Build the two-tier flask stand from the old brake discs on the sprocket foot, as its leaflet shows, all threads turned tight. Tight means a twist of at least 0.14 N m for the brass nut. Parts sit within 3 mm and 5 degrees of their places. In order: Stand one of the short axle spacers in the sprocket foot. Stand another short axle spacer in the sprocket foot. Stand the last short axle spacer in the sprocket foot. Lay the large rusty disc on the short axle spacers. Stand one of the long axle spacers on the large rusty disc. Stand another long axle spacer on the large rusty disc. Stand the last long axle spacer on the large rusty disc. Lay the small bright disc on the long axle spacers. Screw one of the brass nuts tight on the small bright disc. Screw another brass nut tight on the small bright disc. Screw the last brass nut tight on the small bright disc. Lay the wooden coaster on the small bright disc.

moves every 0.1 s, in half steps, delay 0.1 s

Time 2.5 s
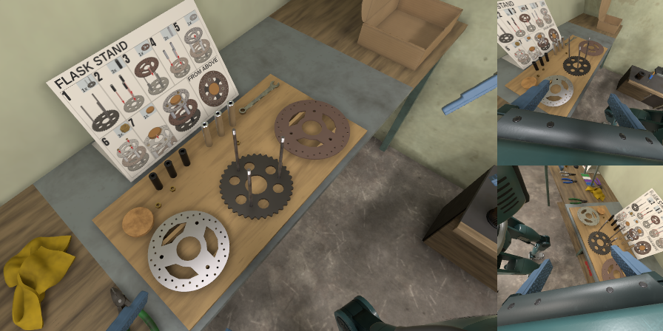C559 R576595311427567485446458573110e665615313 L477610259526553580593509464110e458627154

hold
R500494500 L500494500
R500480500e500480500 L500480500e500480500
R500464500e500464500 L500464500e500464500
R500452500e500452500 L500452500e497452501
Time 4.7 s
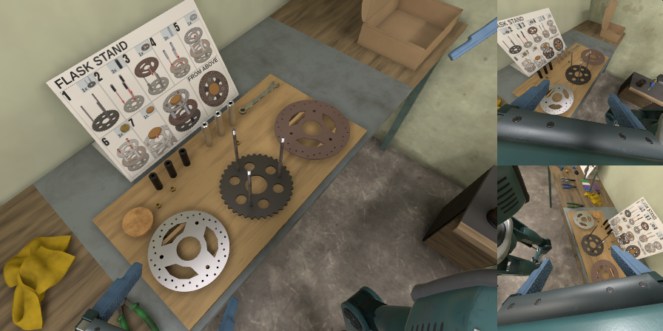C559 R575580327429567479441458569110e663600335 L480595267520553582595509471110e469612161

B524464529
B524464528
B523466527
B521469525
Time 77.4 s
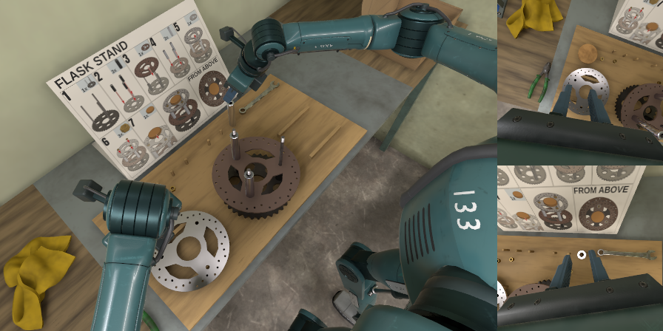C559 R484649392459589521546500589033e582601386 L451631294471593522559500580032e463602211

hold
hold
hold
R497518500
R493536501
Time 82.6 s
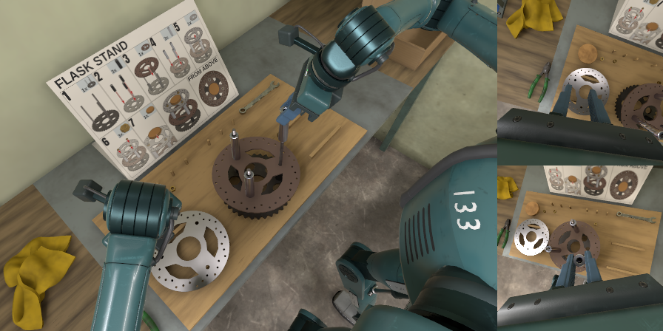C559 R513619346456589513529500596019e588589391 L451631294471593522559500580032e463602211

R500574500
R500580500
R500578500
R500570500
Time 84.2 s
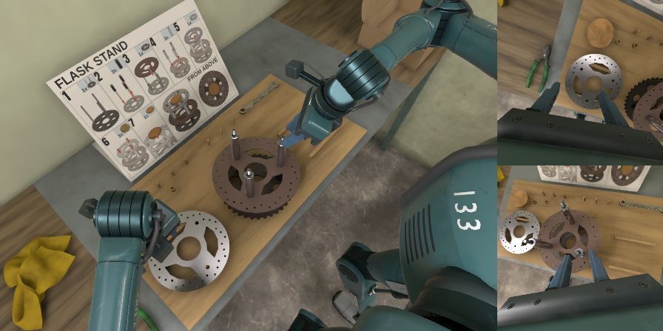C559 R519630347457589515533500594033e594596392 L452647289492600506556500583078e464607212

R545476586495532494500 L506570486488498484500
R550494603496534493500 L503558492493498490500
R550502606497534494500 L500544494
R549502604497536494500 L500524497500500500500
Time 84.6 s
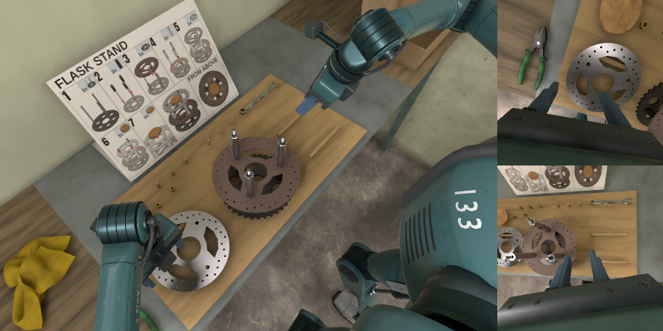C559 R529627367465591522554501584033e610592394 L453660287501600501555499584078e466610213

R549504601497536494500
R548510600497532494500
R544516593496526496500
R535518574497516497500
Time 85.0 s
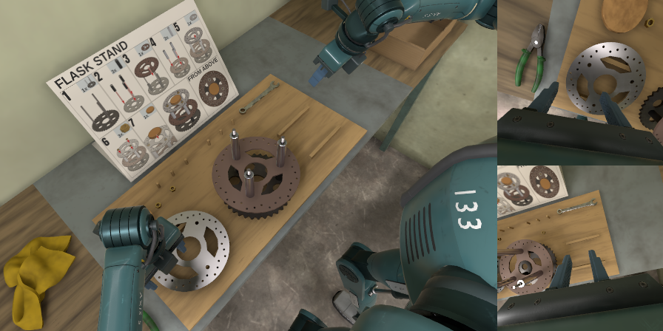C559 R539629388474593526572501569033e624590393 L453661287500600500555499583078e466610213

R523516552
R511510527
hold
hold
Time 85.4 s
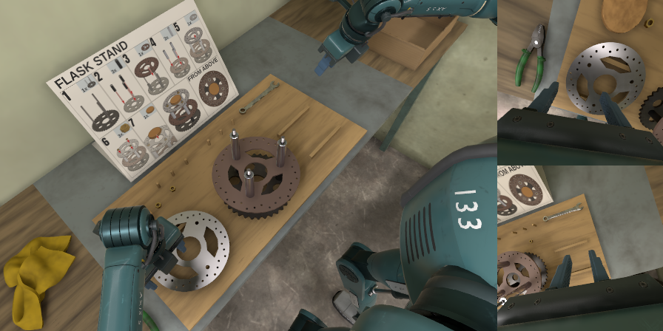C559 R542631395475593526574501567033e629590393 L453661287500600501555499583078e466610213

hold
hold
L497522503
L494544503
L496552501
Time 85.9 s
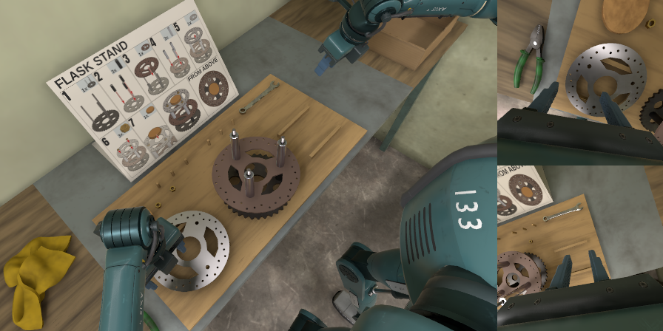C559 R542631395475593527574501567033e629590393 L452665287500600500555500584078e466612213

L499544501499500501500
L500536500
L500528500500500500500
L500516500
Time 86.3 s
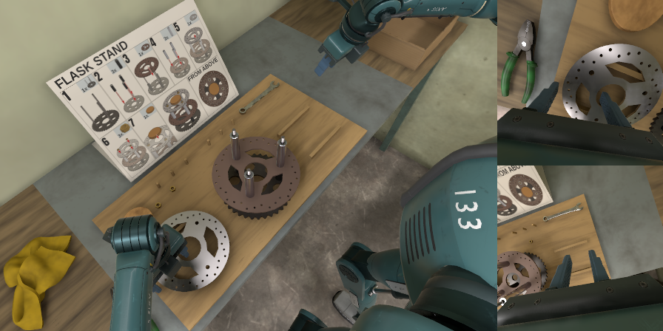C559 R542631395475593527574501567033e629590393 L452673287500600500555500584078e467615214

hold
hold
hold
L500500500500500500460
L500500500500500500460
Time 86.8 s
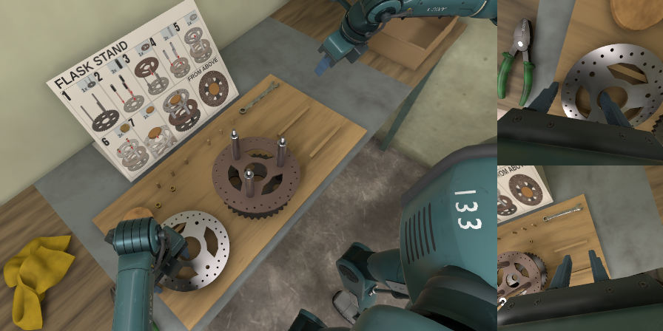C559 R542631395475593527574501567033e629590393 L452674287500600500555500583078e467615214

L500500500500500500460
L500500500500500500460
L500496500500500500490
L500480500500500500490
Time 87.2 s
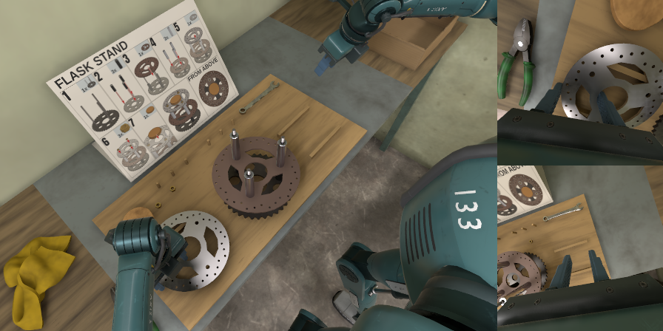C559 R542631395475593527574501567033e629590393 L452674287500600500555500583065e467615214

L500460503500500500490
L502438511503506500500
L508424517501514499500
L514416525501524499500
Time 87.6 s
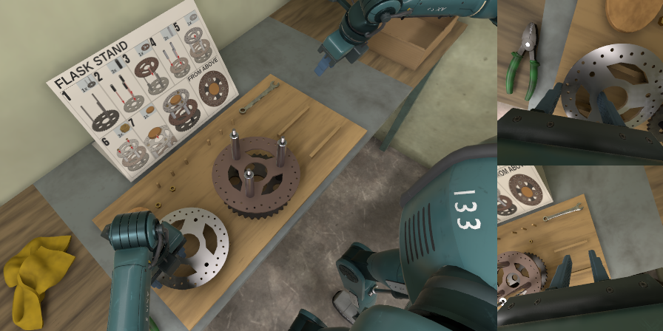C559 R542631395475593527574501567033e629590393 L453665288499600499558501582065e466612215

L517412533501530499500
L519412536503532497500
L518412535503532497500e480464534
L521412535503532500500e476442533
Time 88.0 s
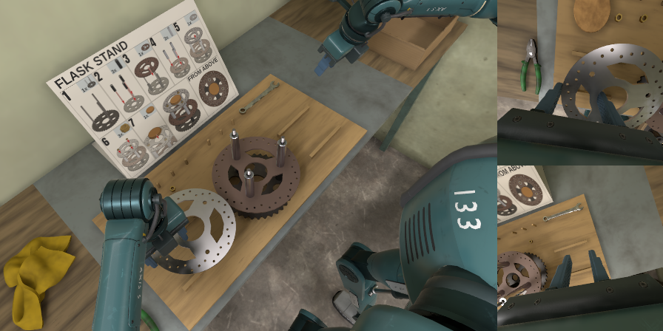C559 R542631395475593527574501567033e629590393 L456648295500600499574501567065e462606223

L521412538503534500500e476428536
L526418547501536499500e478422541
L530428554501536499500e485432552
L537444564501536499500e492442559
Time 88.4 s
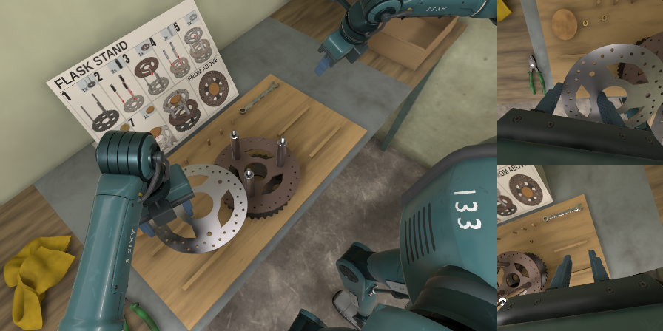C559 R542631395475593527574501567033e629591393 L461631303499600499589501546065e458591232

L542458570503536497500e499460571
L546474577503536497500e506480578
L549486580503534497500e513492586
Re500494500 L549498580502534496500e517496584
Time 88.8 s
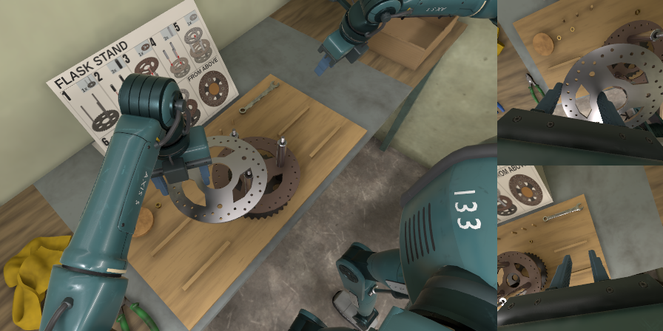C559 R542631395475593527574501567033e629591393 L470624318499600500598501521065e459586249

L549502580503532497500
L547514576501530499500
L546524572501526499500
L537526558
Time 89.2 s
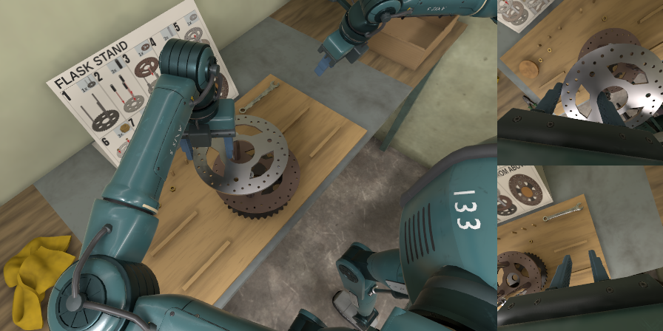C559 R542631395475593527574501567033e629590393 L480626335499600500600501499065e464586265

L526522544
L513512523500500497500
L507502507500502497500
L501496499
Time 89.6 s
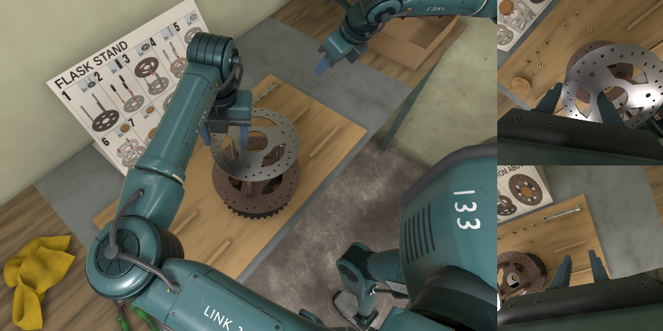C559 R542631395475593527574501567033e629590393 L484631343499600501600501494065e467588270

hold
hold
hold
L501498499
L500502500497500497500
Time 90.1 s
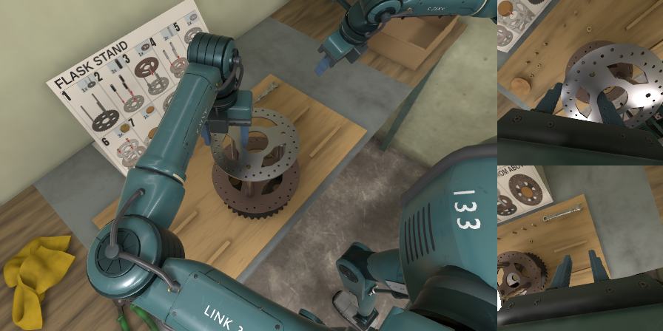C559 R542631395475593527574501567033e629590393 L484631342500600501600501494065e467588270

L500506500
L503508500
L501508499
L501508499
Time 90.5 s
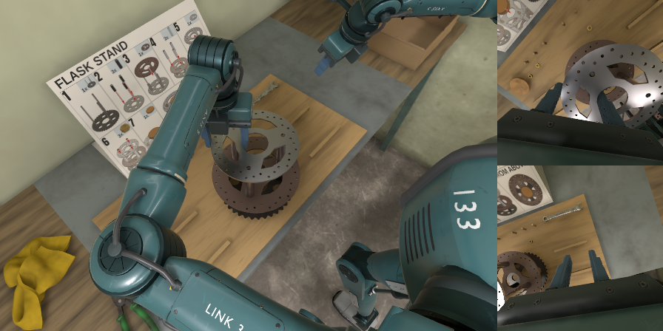C559 R542631395475593527574501567033e629590393 L484633342500600500600500494065e467589271

L500508500
L501508501
L500506500
L501506499
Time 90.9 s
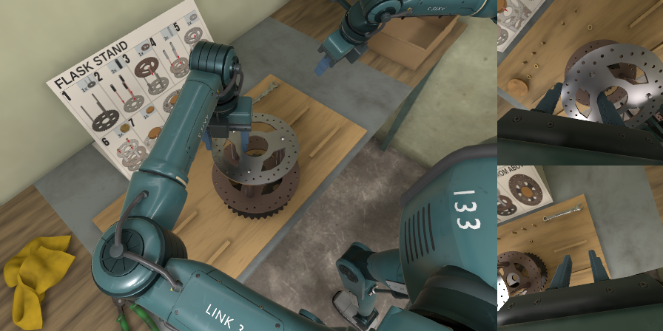C559 R542631395475593527574501567033e629590393 L484635343500600500600500494065e467590271

L501506499
L501508499
L501506499
hold
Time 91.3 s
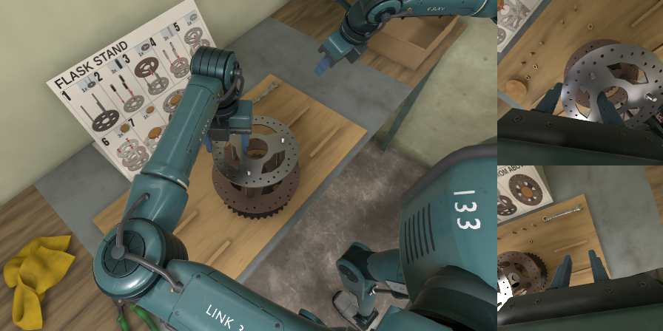C559 R542631395475593527574501567033e629590393 L484637342500600500600500494065e467591270

hold
L503502500500500500514
hold
hold
hold
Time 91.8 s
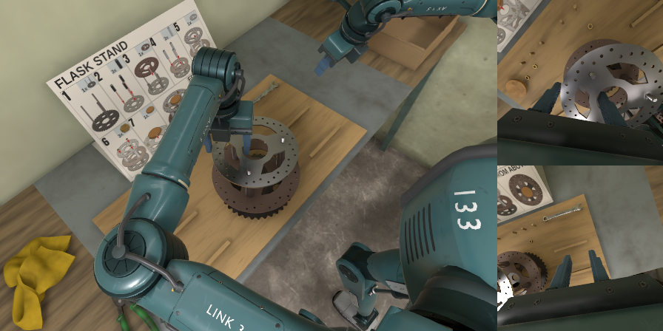C559 R542631395475593527574501567033e629590393 L484637342499600500600501494078e467591270

L497492500
L497474500
L500462500
L500462500
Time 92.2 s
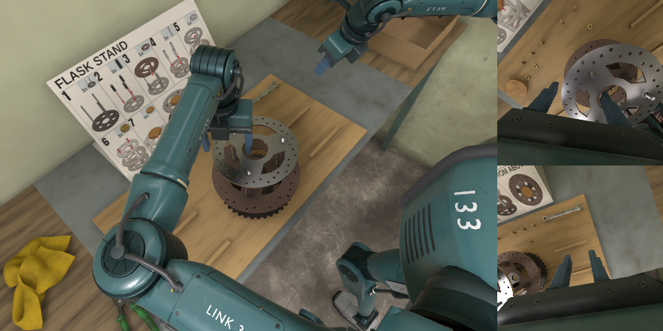C559 R542631395475593527574501567033e629590393 L484634342500600500600500494079e467589270

L500474500
L500488500499500499500
L500498500
hold
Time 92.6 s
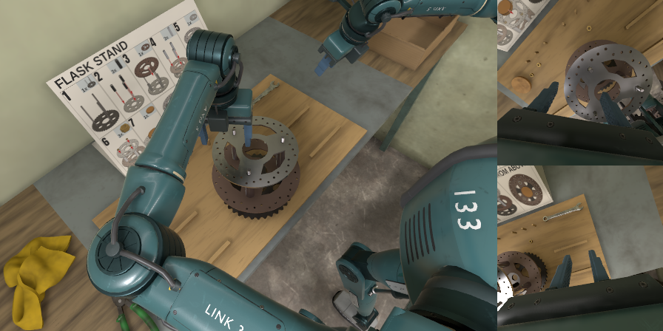C559 R542631395475593527574501567033e629590393 L484630342500600499600500494079e467587271

hold
L479500498500490500460
L456500496500480500460
L437500496500472500460
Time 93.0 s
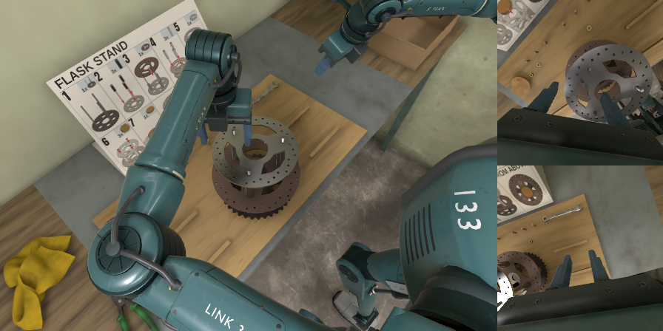C559 R542631395475593527574501567033e629590393 L481630342501600499600499498072e466587270

L427500494500466500460
L420500492500462500467
L421502493499462501500
L427512494499462501500
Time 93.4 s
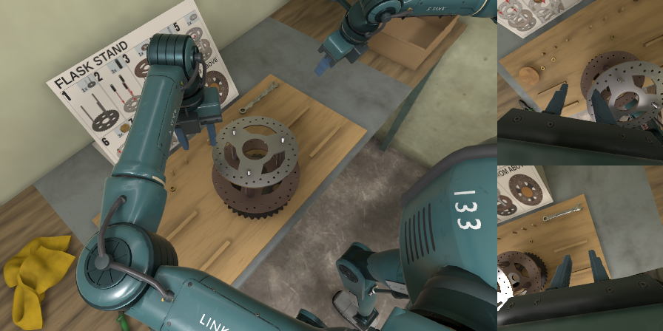C559 R542631395475593527574501567033e629590393 L466630341501600500597499523036e465586267

L438524494500464503500
L449540495501464501500
L461550495501462501500
L470562497499462501500
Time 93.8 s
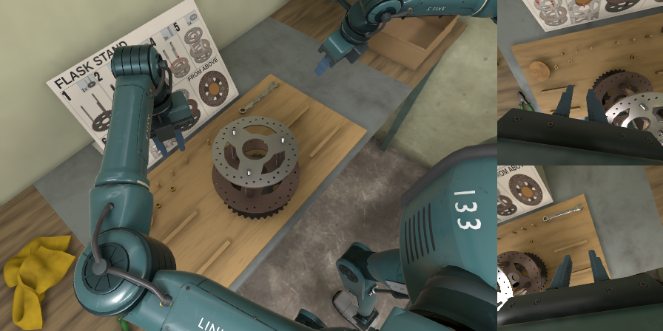C559 R542631395475593527574501567033e629590393 L454636340501600500588499548026e465589266

L476570497499464501500
L483576499501464501500
L483580496501462501500
L485582498501466501500
